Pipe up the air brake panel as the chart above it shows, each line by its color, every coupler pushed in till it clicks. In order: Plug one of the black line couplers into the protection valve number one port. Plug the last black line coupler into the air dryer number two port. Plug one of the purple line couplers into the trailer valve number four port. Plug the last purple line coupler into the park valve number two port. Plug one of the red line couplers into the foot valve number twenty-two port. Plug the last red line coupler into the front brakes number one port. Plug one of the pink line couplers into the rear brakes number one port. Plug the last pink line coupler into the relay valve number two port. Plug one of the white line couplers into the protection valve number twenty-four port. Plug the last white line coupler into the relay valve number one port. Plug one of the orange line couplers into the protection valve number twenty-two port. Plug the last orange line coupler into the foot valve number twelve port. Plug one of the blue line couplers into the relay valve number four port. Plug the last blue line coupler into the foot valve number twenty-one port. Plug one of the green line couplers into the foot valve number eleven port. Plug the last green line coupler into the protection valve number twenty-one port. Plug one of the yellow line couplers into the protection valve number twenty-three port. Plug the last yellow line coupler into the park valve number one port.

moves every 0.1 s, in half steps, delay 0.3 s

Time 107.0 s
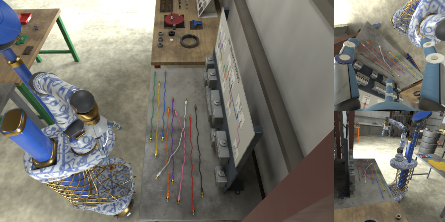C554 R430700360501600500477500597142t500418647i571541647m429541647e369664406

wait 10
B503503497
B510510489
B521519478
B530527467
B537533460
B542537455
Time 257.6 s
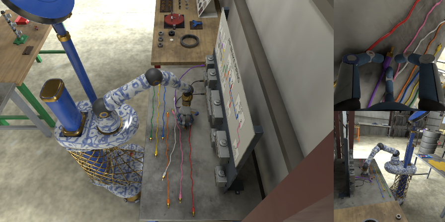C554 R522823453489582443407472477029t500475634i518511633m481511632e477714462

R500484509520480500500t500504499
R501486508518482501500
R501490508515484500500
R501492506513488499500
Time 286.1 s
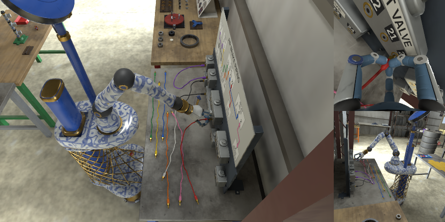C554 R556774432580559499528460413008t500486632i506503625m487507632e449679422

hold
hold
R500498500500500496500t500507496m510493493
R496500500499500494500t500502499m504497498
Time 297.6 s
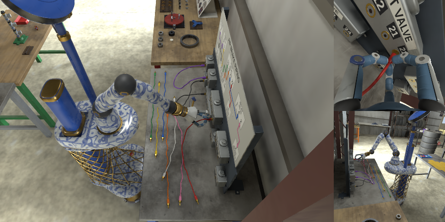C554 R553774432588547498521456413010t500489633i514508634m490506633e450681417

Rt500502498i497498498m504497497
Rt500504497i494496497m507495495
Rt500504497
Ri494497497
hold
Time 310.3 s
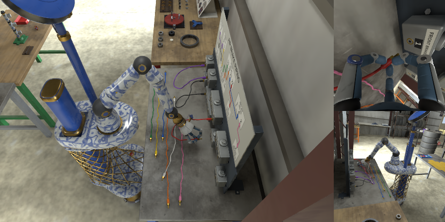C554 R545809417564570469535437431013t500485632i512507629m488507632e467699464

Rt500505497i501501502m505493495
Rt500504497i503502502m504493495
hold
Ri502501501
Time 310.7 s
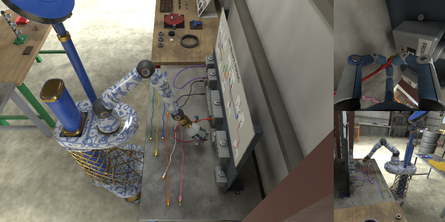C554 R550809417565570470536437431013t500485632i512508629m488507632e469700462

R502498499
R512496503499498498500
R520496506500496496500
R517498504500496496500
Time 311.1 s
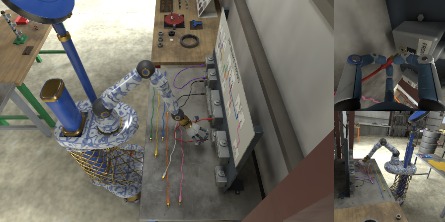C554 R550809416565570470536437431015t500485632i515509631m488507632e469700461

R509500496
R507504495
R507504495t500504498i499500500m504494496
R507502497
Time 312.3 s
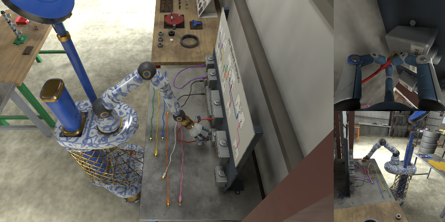C554 R555808416571564472533434433012t500485632i512507629m488507632e471702460

hold
R504498500499500498500t500507496i499500500m509492493
R504498500499498492500t500509494i496498497m511490490
R506498499500494485500t500510494
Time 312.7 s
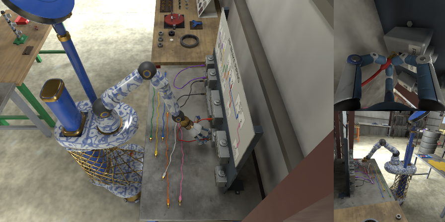C554 R555807417572564473533434432013t500485632i512507630m488507632e471702461

R507498501501492482500i495497496m512490490
R509498500501492482500
R507498501500494485500
R507498501498496486500
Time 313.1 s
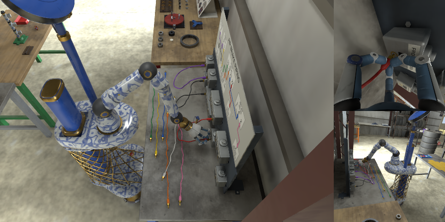C554 R556807417578557475529431434009t500485632i508505627m488507632e472704461

R507496501500496489500
R505496502500498496500i501500501m511490490
hold
hold
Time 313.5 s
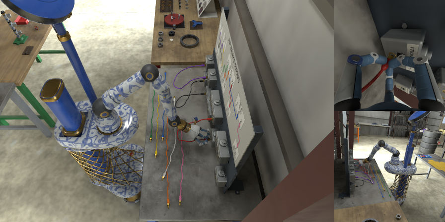C554 R557807417584550478525428435008t500485632i506504625m488507632e474707460

R500500500500498496500t500507496m509493493
R496502500499498494500t500502499m503497498
R487506499499498494500t500499500m499500500
R478508501499498494500t500498500i501501500
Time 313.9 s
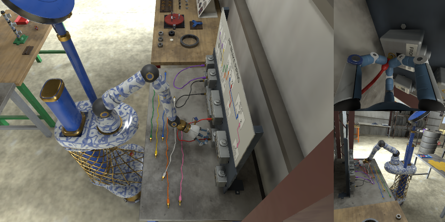C554 R557807417585549478525428435008t500485632i506504626m488507632e474707460

R476508500500498496500t500498500i502501500m498500500
R480508500500498496500t500497499i502501499m498500499
R488506498t500498500i501501499m498500499
Ri502501501m498501500
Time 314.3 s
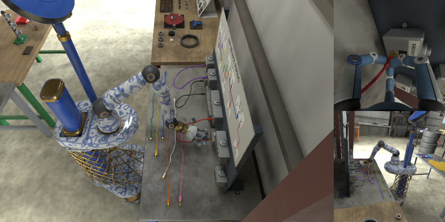C554 R553808417587545479523427435012t500484632i508505627m487508633e475709461

Ri502501502
Rt500503501i504502507m502499501
Rt500505501i506503506m504498501
Rt500505501m504497500
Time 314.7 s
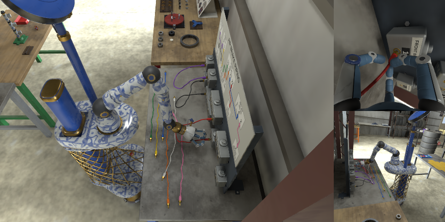C554 R552809417587544480522427435016t500482632i510506627m485509632e475710461

Rt500505500m505497500
Rt500505500i501501501m505497500
Rt500505500m505497500
Rt500505500m505497499
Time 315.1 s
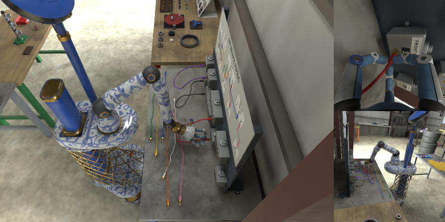C554 R552809417587544480522427435013t500487633i515508632m489506633e475710461

Rt500501499m502499499
Rt500509493i488493492m512492490
Rt500516486i479488482m522487478
Rt500519484i476486479m525485474
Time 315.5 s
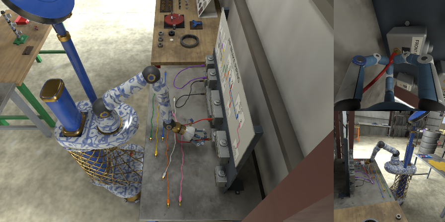C554 R552809417587544480522427435010t500491634i516509633m491506634e475709461

Rt500521482i474485476m527484471
Rt500522481i474485476m528484469
Rt500522480m528484468
hold
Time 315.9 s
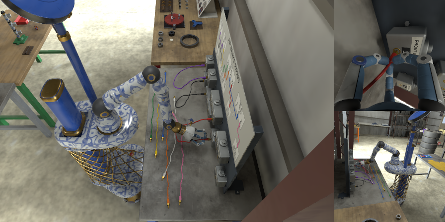C554 R552809417588544480522427435008t500491633i514508631m491505634e475709461

hold
R504498500t500521481i482490485m527483470
R507496501m527483470
R509494500
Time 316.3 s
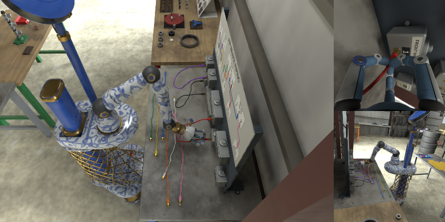C554 R551809417587544480522427435002t500492633i507504626m492506633e475709461

R513494501
R518496501
R522496499
R526496500
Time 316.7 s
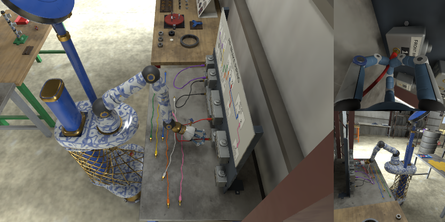C554 R552808417587545480522427436002t500492633i507504626m492506633e475709460

R529496501
R530496500
R531496502
hold
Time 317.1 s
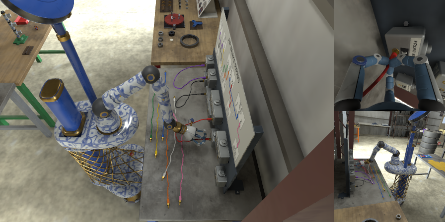C554 R553808417587545480522427436002t500492633i507504626m492506633e475709460

R527496501
R518496501
R510496502
R507496501
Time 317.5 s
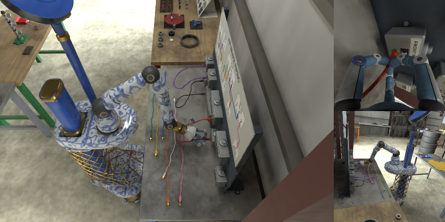C554 R553808416587545479522427436002t500491632i507503625m492505633e475709460

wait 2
Rt500519483i484491487m525485473
Rt500507492i494497497m513492487
Rt500493498i506504505m496501497
Rt500488500i511508507m490506500
R505500502t500487501i513510508m489507500
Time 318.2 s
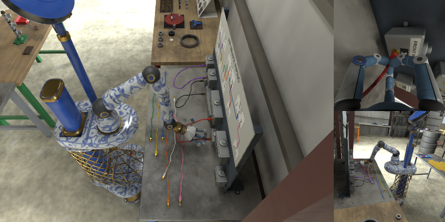C554 R553808417587544480522427435002t500491633i507503626m492505633e475709460

Rt500493501i511507505
Ri504502501m497502500
Rt500501500i500499500
R491494500m501500500
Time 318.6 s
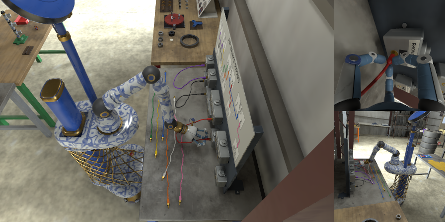C554 R554808417588544480522427436026t500478633i517510632m482510632e475709460

R476486504
R464482507500502504500
R457484508499508513500
R453494503499514527500
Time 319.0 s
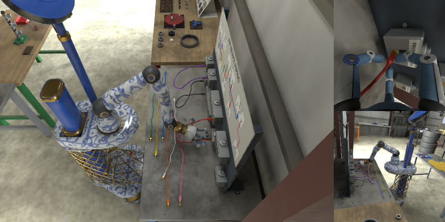C554 R553807417587544480522427436028t500479633i519511633m481511632e474707460

R452508501500520539500
R440510502501522543500
R419504509506516539500
R403496512508510529500
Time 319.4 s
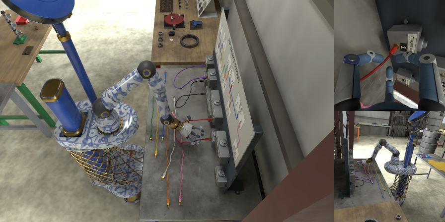C554 R543805418579555474527430434027t500479633i519510633m481511632e467698463

R396492512507504521500e447452499
R404490500508508518500e451454487
R420492476514520522500e464456461
R447498449522534525500
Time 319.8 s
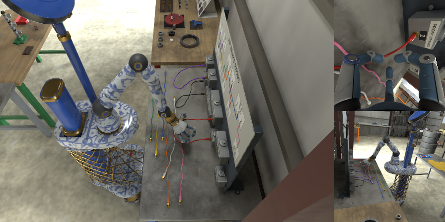C554 R525806420561574470536441428027t500479633i519510633m481511632e456687464

R480502428524544525500
R500504415525548522500
R507504410523552518500
R507504405521554513500
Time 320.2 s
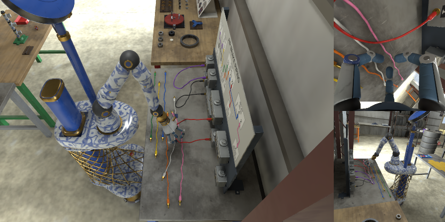C554 R509806414543585471530456416027t500479633i519510633m481511632e452681452

R507504405517554508500
R505504402515556504500
R505506402512558502500
R505506402509558500500
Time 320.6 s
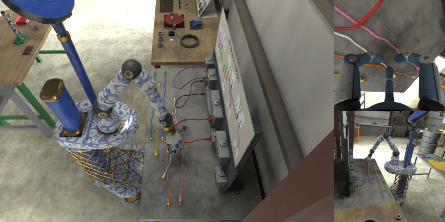C554 R510807394522594473499473404027t500479633i519510633m481511632e458684437

R505506402508558499500
R504506400505558496500
R504506400499556494500
R506506404492556492500
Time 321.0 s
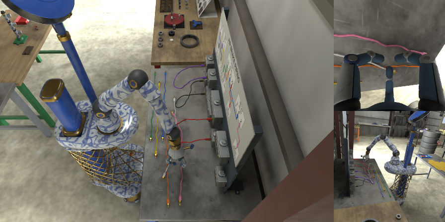C554 R510809370509597476454482413027t500479633i519510633m481511632e465692428

R506506404486556493500
R505510411482552495500
R503516422482544495500
R504522444485532496500
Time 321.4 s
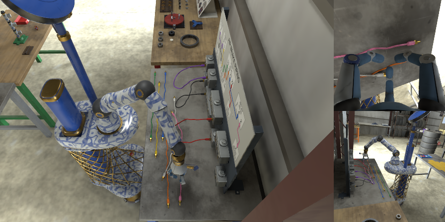C554 R511810349501596470421483441027t500479633i519510633m481511632e473703422

R502528471490518498500
R500526489495506498500
hold
R500502500
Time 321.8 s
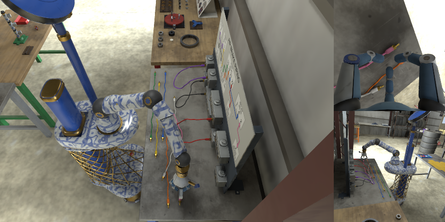C554 R511814336495593463409481463027t500479633i519510633m481511632e479715420

R501500502
hold
R499506498500498500500
R500516491500492500500
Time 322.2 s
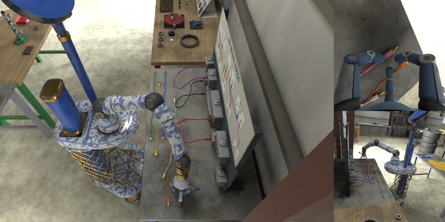C554 R511816336495592461408481465027t500479633i519510633m481511632e480716420

R503526486500488500500
R503532486500488500500
R501530487500492500500
R500524491
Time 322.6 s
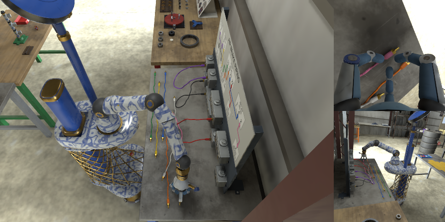C554 R511820334497592461410481460027t500479633i519510633m481511632e480718418

R499516494t500504500i495498500m504498501
R499510498
R498512501t500504500m504497500
Rt500504500i496498501m499500499
